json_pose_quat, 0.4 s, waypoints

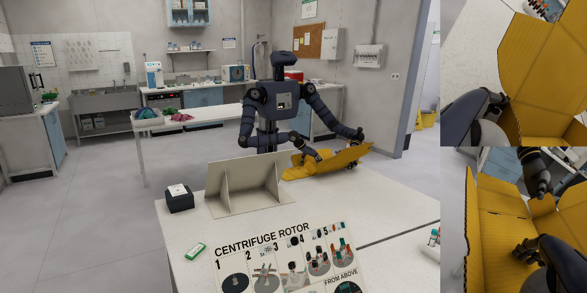R 476 -23 17, -2 6 -100, 55 83 4, 83, tips 14 -3 124, 21 96 126, 5 95 125, -12 97 122, -28 96 107. L 591 122 69, -9 -95 -28, -91 -4 42, 96, tips 15 10 123, 21 -106 124, 4 -104 126, -12 -105 122, -28 -103 103. Base. Camera 1777 -1068 726, -89 31 -34, 34 94 -5
{"right": {"position": [0.476, -0.023, 0.017], "rotation": [0.020, -0.287, -0.957, -0.028], "gripper": 0.083, "thumb": [0.014, -0.003, 0.124], "index": [0.021, 0.096, 0.126], "middle": [0.005, 0.095, 0.125], "ring": [-0.012, 0.097, 0.122], "little": [-0.028, 0.096, 0.107]}, "left": {"position": [0.591, 0.122, 0.069], "rotation": [0.521, 0.657, -0.458, 0.294], "gripper": 0.096, "thumb": [0.015, 0.010, 0.123], "index": [0.021, -0.106, 0.124], "middle": [0.004, -0.104, 0.126], "ring": [-0.012, -0.105, 0.122], "little": [-0.028, -0.103, 0.103]}, "base": [0.000, 0.000, 0.000]}

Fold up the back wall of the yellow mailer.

{"right": {"position": [0.476, -0.027, 0.006], "rotation": [0.030, -0.291, -0.956, -0.012], "gripper": 0.084, "thumb": [0.015, -0.002, 0.124], "middle": [0.002, 0.097, 0.128], "ring": [-0.013, 0.097, 0.122], "little": [-0.028, 0.097, 0.107]}, "left": {"position": [0.571, 0.117, 0.054], "rotation": [0.456, 0.592, -0.558, 0.363], "index": [0.021, -0.096, 0.127], "middle": [0.004, -0.104, 0.125]}}
